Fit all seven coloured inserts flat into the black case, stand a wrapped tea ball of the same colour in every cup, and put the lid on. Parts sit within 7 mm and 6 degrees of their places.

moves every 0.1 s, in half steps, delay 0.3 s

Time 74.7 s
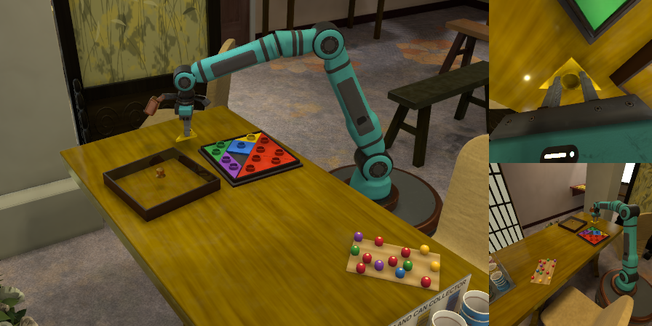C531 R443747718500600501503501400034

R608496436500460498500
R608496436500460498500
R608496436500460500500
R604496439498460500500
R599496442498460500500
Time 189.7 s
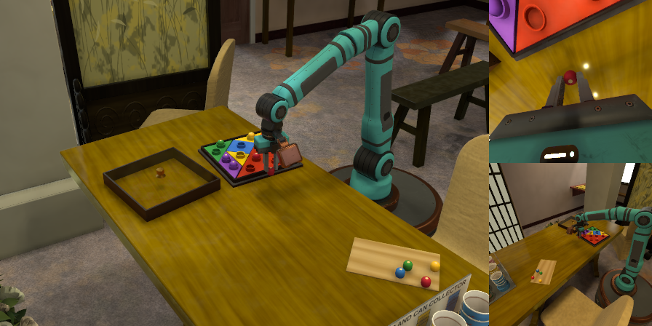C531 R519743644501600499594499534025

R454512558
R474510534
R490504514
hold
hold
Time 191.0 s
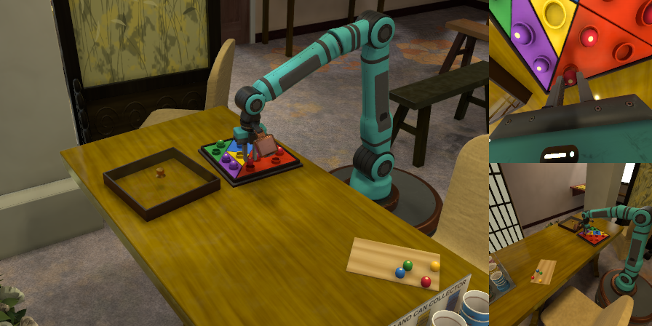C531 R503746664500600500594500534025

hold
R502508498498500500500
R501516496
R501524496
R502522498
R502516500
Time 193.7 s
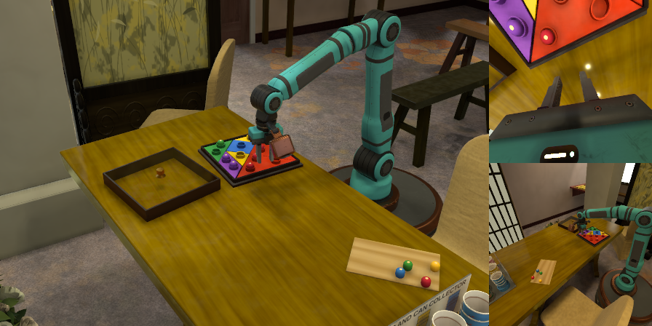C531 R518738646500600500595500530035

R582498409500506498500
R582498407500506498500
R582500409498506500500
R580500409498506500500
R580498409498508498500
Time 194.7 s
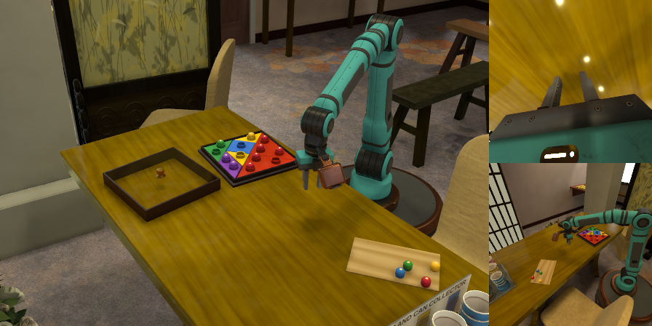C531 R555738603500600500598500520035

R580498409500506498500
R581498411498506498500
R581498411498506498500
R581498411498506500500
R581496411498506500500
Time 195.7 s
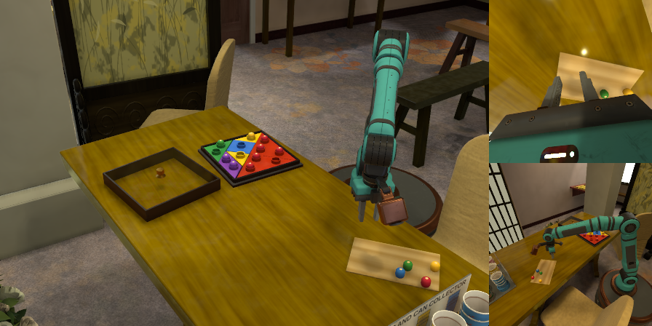C531 R591738561499600500599501511035

R571544423498506500500
R559544436500506500500
R539536458
R522526477
R509512492498502498500
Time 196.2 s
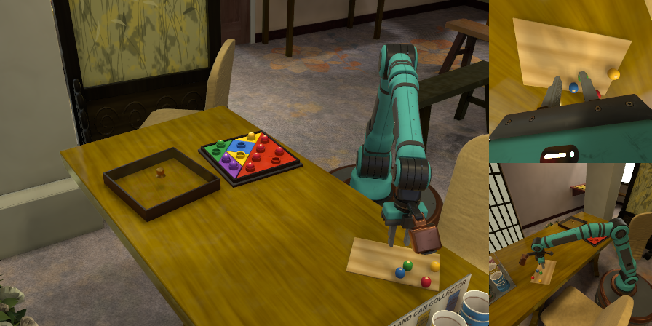C531 R609745540499600500600501506035

hold
hold
R500496502500500500500
hold
R500498502
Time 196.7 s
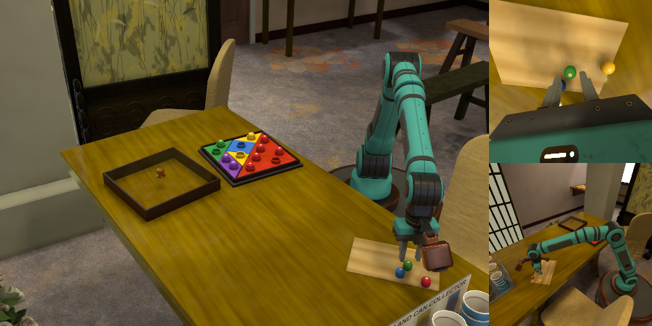C531 R614751534500600500600500503035

R499506504
R499514506
R499518506
R499518504
R501514504
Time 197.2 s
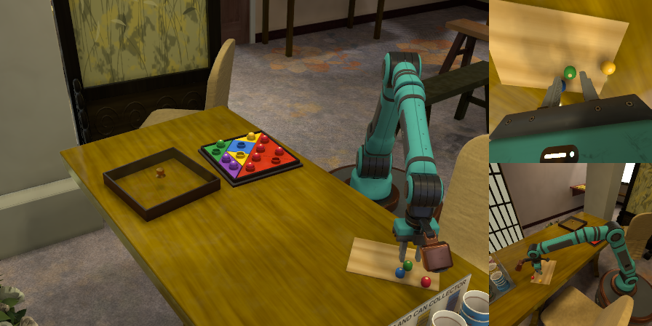C531 R614752534500600500600500503035

R500508502
R500502502
R500500502
R500498502500500500497
hold
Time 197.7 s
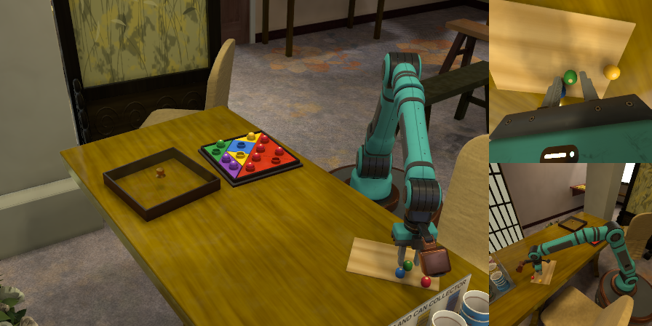C531 R614756534500600500600500503035

R500496502500500500497
hold
R501498504500500500497
hold
R500496502500500500497
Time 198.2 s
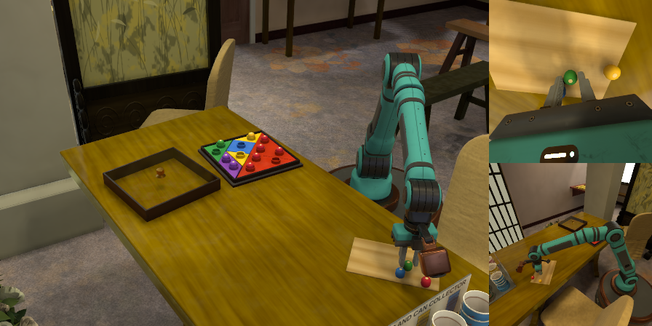C531 R614756534500600500600500503029

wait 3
R500492502
R500482502
R497466507
R494450511
R479440527
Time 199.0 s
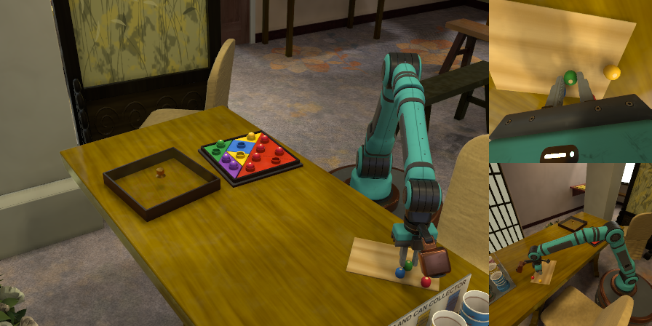C531 R614756534500600500600500503025

R460436544
R440444567
R425460586
R417476596
R413488600
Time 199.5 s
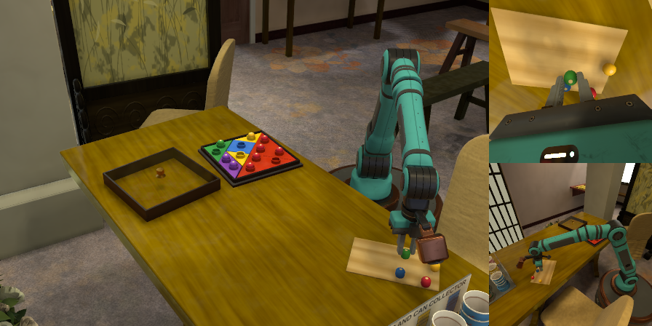C531 R611746538500600500600500503025

R413494600
R411496601
R411496599
R411496599
R411498599
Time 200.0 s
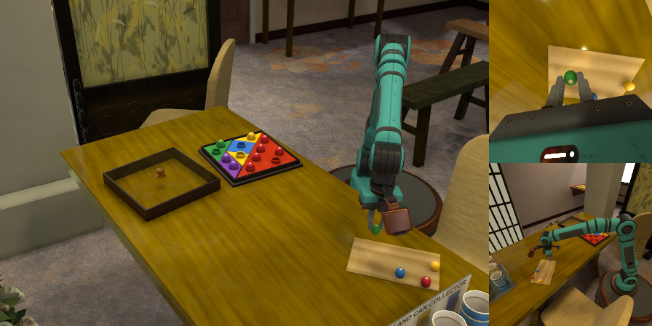C531 R592741559500600500600500503025

R411496601
R413498600
R413496600
R413496598
R411498599
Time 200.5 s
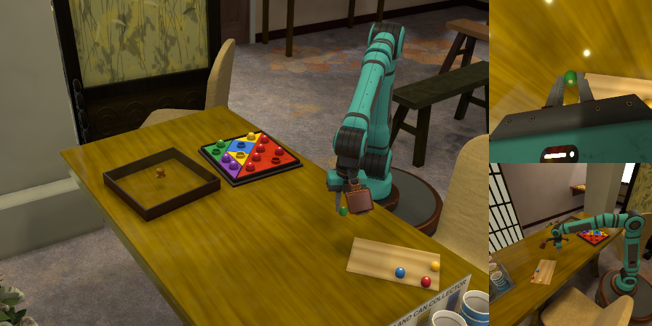C531 R572741581500600500600500504025

R411498601
R411498601
R411496601
R411496599
R411496599
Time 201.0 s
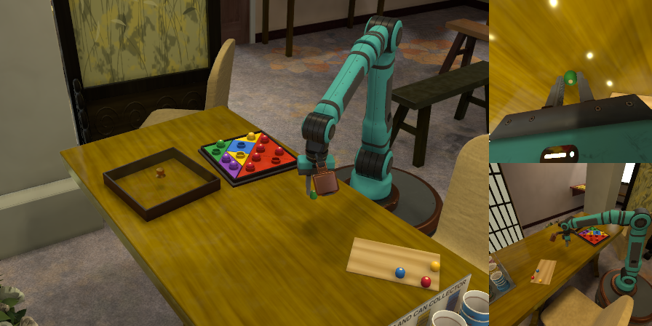C531 R552741604500600500600500503025

R411498599
R411498599
R411498599
R411496599
R411496599
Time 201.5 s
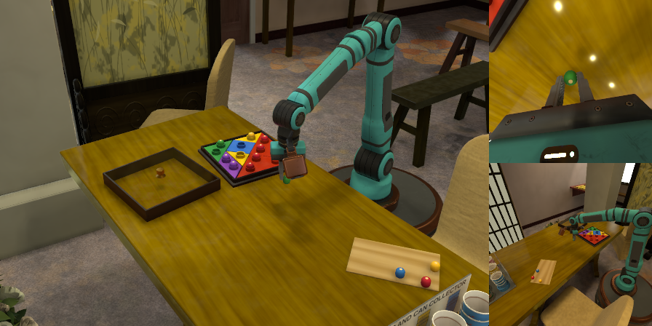C531 R532741626501600500600500503025

R411496599
R411498599
R411498599
R411498599
R411498599
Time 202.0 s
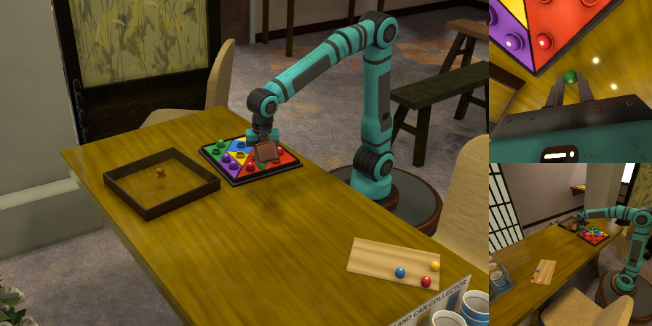C531 R511741649500600500600500504025

R411498599
R413500598
R413504596
R416512592
R424520582
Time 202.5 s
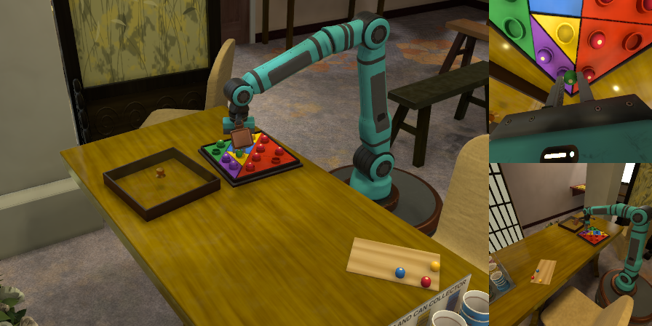C531 R491741671500600499600500504025

R441524564
R463520542
R481512520
hold
hold
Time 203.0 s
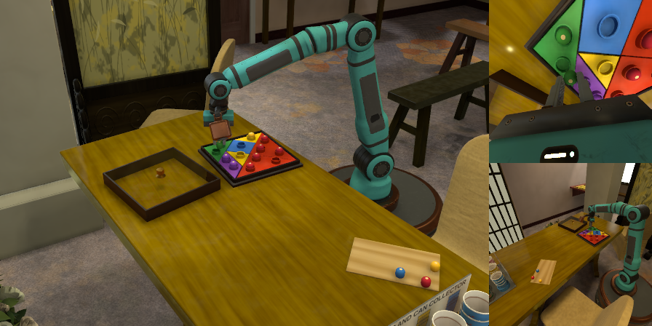C531 R473744691501600500600499503025

hold
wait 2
R504508497
R504518497502498498500
R504524497
R504522497
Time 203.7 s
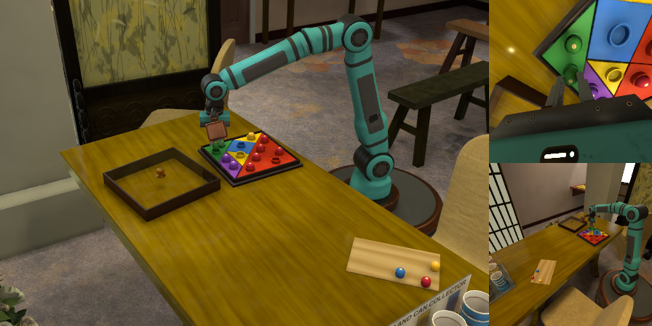C531 R470746694500600500600500503025

R504516499
R502510500
R502504500
R502502500500500500510
hold
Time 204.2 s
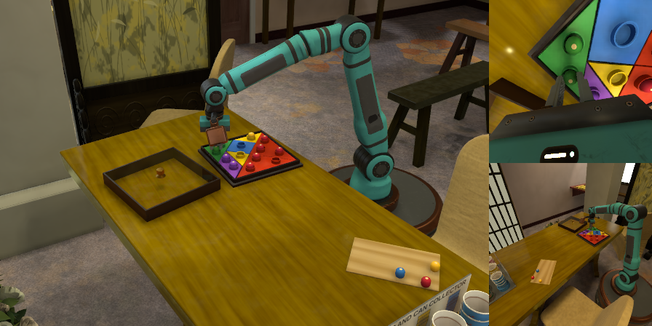C531 R471751693501600501600499504025

hold
hold
hold
R502488500
R502478500
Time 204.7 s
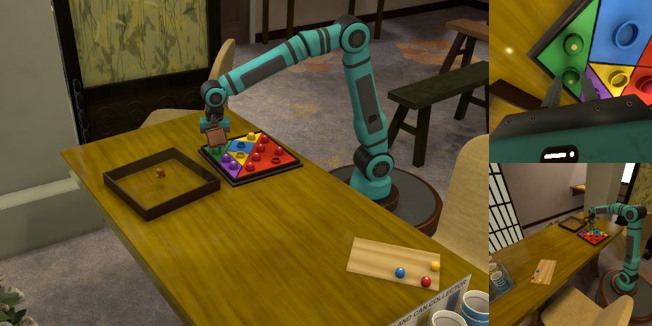C531 R471752693501600501600499504035

R504462499
R505452495500502500500
R515446483500504500500
R528446466500506500500
R550454443500508500500
R565466424500508500500
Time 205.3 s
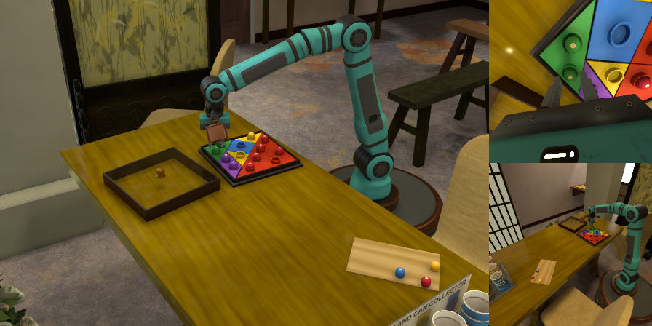C531 R471747693501600501600499504035

R575480412500508500500
R578490408500508500500
R580496407500508500500
R579498405500508500500
R579498405498510500500
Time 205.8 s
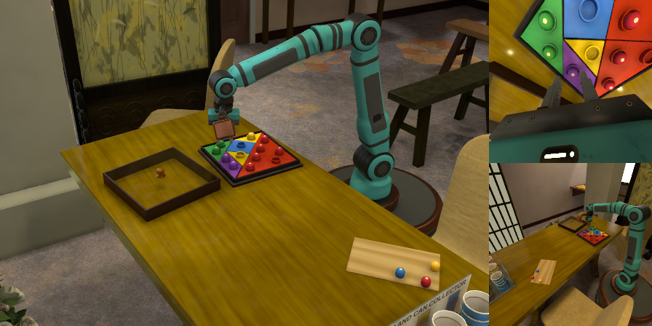C531 R481738680501600501600499498035

R579496405498510500500
R580498407498510500500
R580498407498508500500
R580498407498508500500
R580498407498508500500
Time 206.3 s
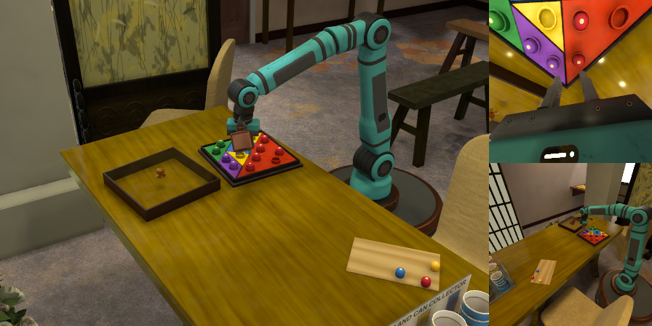C531 R499738658501600501600499491035

R579498405500510500500
R579498405500510500500
R579498405500508498500
R578498408498508498500
R578496408498508500500
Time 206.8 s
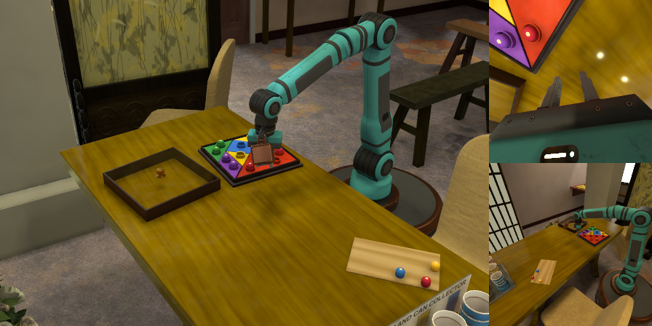C531 R517738637500600501599500484035

R578496408498510500500
R580496407498510500500
R578498408498510498500
R578498408500508498500
R578498408500508498500
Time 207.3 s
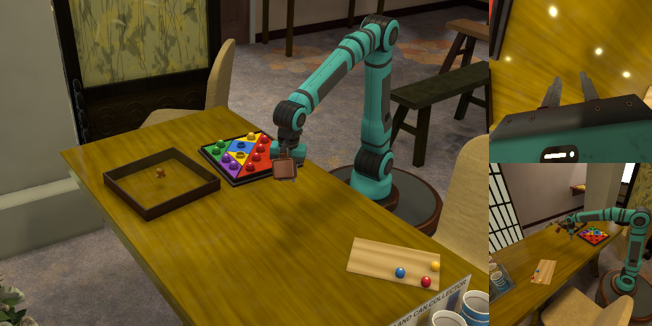C531 R535738615500600501597500477035

R580498409500508500500
R578498408498510500500
R578498408498510500500
R578498408498508500500
R578498409498508500500
